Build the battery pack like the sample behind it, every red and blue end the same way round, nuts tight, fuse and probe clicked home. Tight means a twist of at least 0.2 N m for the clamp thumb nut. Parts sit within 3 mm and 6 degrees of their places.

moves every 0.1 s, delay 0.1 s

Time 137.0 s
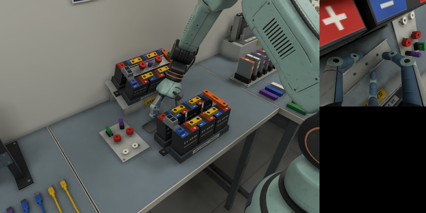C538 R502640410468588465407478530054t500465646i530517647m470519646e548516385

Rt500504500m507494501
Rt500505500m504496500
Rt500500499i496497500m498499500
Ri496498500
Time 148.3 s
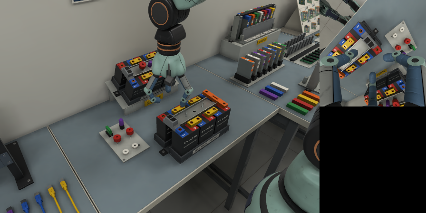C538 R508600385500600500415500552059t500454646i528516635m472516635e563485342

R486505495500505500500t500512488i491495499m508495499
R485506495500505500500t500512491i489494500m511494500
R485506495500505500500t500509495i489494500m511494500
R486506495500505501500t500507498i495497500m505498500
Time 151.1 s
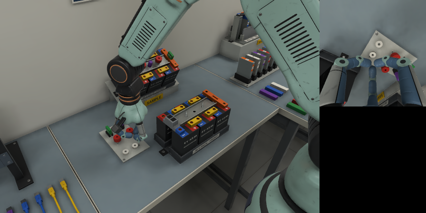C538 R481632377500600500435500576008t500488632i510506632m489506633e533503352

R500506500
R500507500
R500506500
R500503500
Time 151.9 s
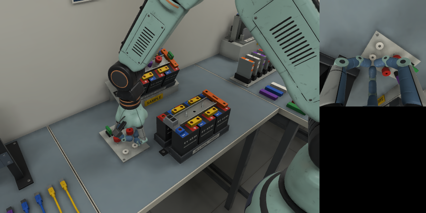C538 R481635377500600500435500576008t500488632i510506632m489506633e531504353

R500517500500502499500
R500514500
R500508500
hold
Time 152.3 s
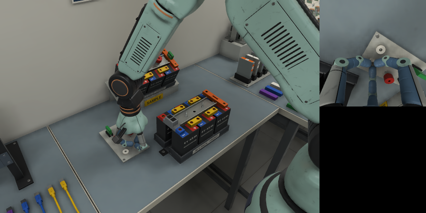C538 R482642376501600500437500577008t500488632i510506632m489506633e528508355

R500500500
hold
hold
hold
R499501500
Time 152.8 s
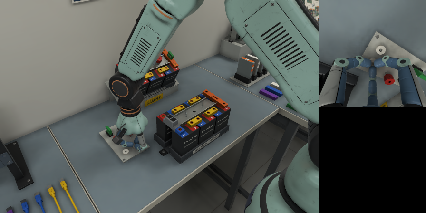C538 R481642377501600500437500577008t500488632i510506632m489506633e528509355

R498502501
R496502502
hold
Rm500501501
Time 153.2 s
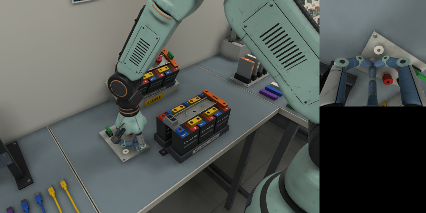C538 R480642377501600500437500577008t500488632i510506632m490505632e527509355

hold
Rt500499501i500501501
R500500500
R500497500
R500495500t500493501i506504501m494504501
R500496500t500490500i509505500m491505500
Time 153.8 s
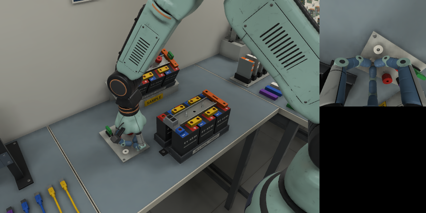C538 R480641377501600500437500577009t500487633i510507633m490506633e527509355

R500498500
hold
hold
hold
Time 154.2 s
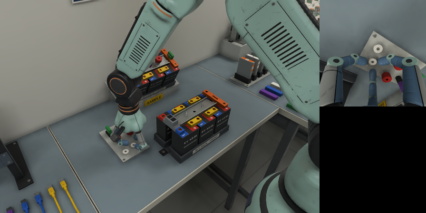C538 R480640377501600500437500577029t500478633i519511633m481511633e528508355

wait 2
R500504500499503501500
R499508500499505501500
R499509500500504500500
R499507499500502500500
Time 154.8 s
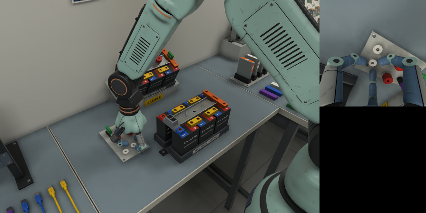C538 R480642377500600499440500580029t500478633i519511633m481511633e527509356

R500504499500501500500
hold
hold
Rm499500500
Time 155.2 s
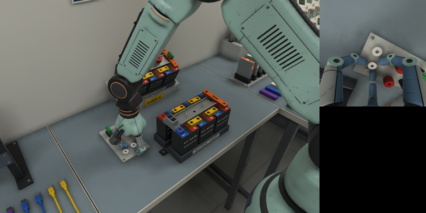C538 R480644377500600500441500581029t500478633i519511633m481511633e526510356

hold
R500501500t500506500i496497500m504497500
Rt500505500
Rt500505500i496497500
Rt500504500i496498500m504498500
Ri496498500m504498500
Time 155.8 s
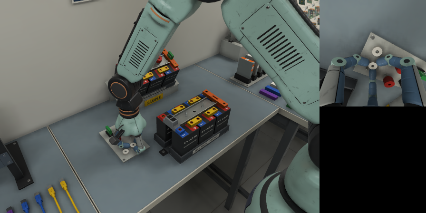C538 R480644377500600500441500581019t500483632i515509632m485509632e526510356

Rt500499500i498499500m500501500
Rt500500499i498499498m502499498
Rt500502498i496498497m504498497
hold
Ri496498498
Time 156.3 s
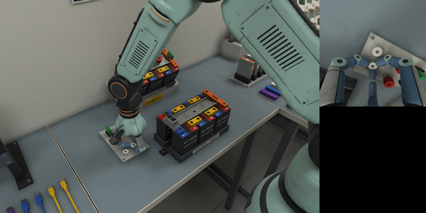C538 R480644377500600500441500581016t500484632i514508632m486508632e526510356

Rm504498498
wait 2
R500489500
R501476500
R504463501500501500500
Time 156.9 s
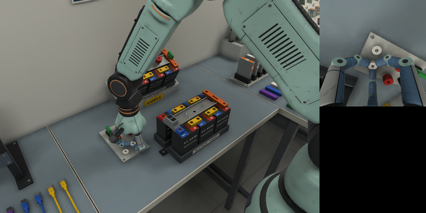C538 R480641377500600500441500581016t500484632i513507632m486508632e527509356

R507454502500502500500
R514451503500505500500
R522452505500507499500
R531458508500510499500
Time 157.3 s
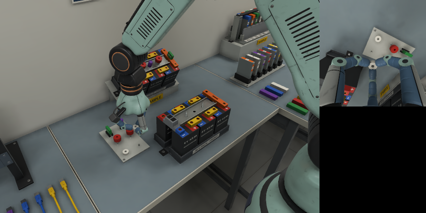C538 R484621378499600500446500584016t500484632i513507632m486508632e538499351

R539465510500512499500
R545473511500514499500
R547479512500515499500
R548483513500515499500
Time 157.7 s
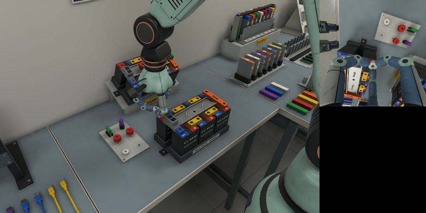C538 R502607381500600500462500593016t500484632i513507632m486508632e555488346

R547487512500515499500
R540503510500513499500
R530520508500509499500
R516525505500505499500
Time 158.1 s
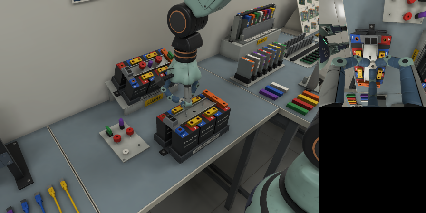C538 R521605385500600500481500598016t500484632i513507632m486508632e567483341

R505521502
R501513500
hold
hold
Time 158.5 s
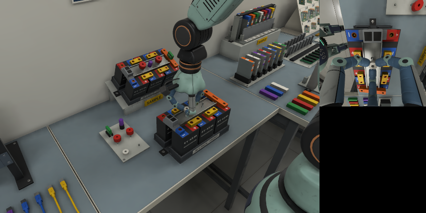C538 R523613386501600500484500599016t500484632i513507632m486508632e564485345

hold
R499500499m504497498
R498501498
R498501498
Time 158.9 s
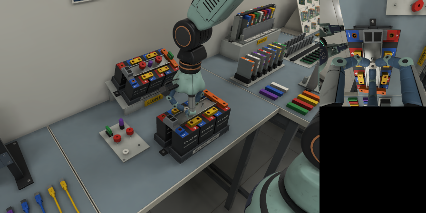C538 R523613386501600500484500599015t500484632i513507632m486507632e564485345

R497501498
R498502498
R499504499
R500504500
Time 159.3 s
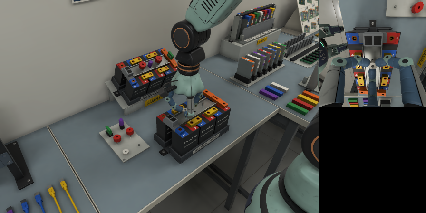C538 R522614385501600500484500599015t500484632i513507632m486507632e563485345

R500504500
R500504500
hold
hold
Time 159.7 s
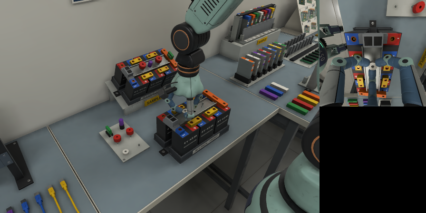C538 R522615385501600500484500599015t500484632i513507632m486507631e562486346

R500500500
hold
hold
hold
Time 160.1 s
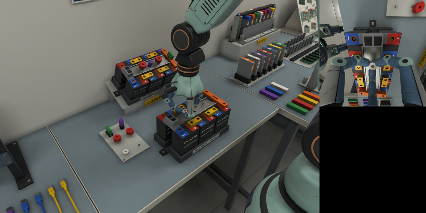C538 R522614385501600500484500599015t500484632i513507632m486507631e562486346

Rt500503499i497497498m503498499
hold
R500500500
R500498500
R500497500
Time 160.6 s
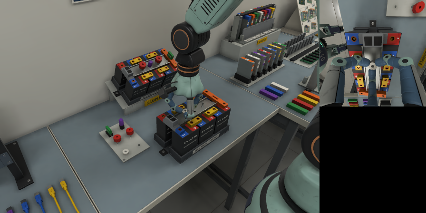C538 R522614385501600500484500599015t500484632i514506632m486507632e563486345

hold
R500499500
hold
hold
hold
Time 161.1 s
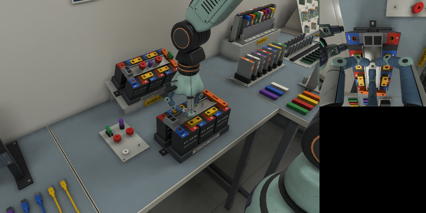C538 R522613385501600500484500599015t500484632i514506632m486507632e563485345

R500501500
R499503500
R499505500t500503498i497499499
R500504501
hold
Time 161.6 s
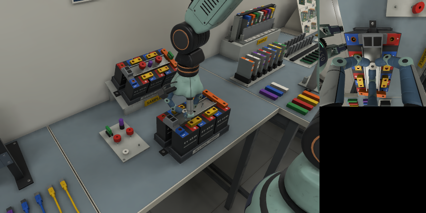C538 R522615385501600500484500599015t500484632i514506632m486507631e562486346

hold
R500500500
hold
hold
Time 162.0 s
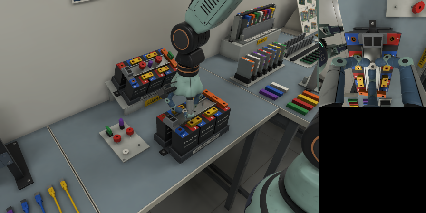C538 R522614385501600500484500599015t500484632i514507632m486507632e562486346

hold
R500500500
hold
hold
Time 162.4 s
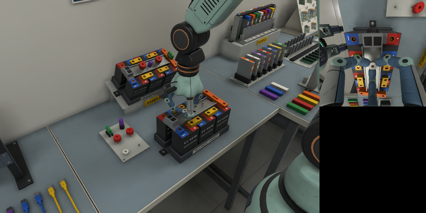C538 R522614385501600500484500599015t500484632i514507632m486507632e562486346

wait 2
Rt500501499i498499499m502499499
Rt500499500i499500500m501500500
Rt500498500i502501500m498501500
Rt500496500i504502500m496502500
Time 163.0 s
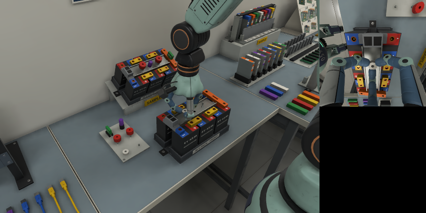C538 R522614385501600500484500599016t500484632i514507632m486507632e562486345

hold
Rt500498500i503502500
Rm499501500
hold
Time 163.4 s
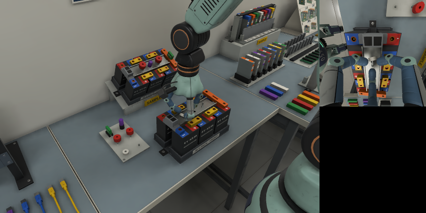C538 R522614385501600500484500599024t500480632i518509632m482509632e562486346

Rt500499501m500501501
Ri500501501
R500494500t500498500i501502500m498502500
R499484500
R492481497500496500500t500499500i501501500m499501500
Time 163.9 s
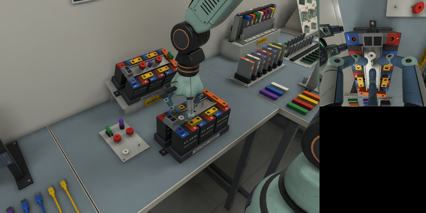C538 R522614385501600500484500599026t500479633i518510633m482510633e563485345

R481485493500490500500
R469492489500484500500
R460500486500479500500
R454506484500475500500
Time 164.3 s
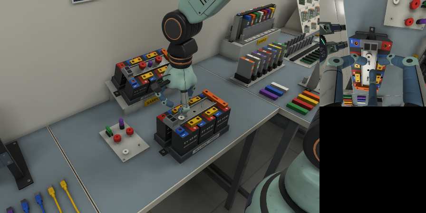C538 R514607383501600500471500596029t500478632i519511632m481511633e563485343

R452508483499474500500
R451508482499474501500
R452509482500474501500
R455516484500475501500
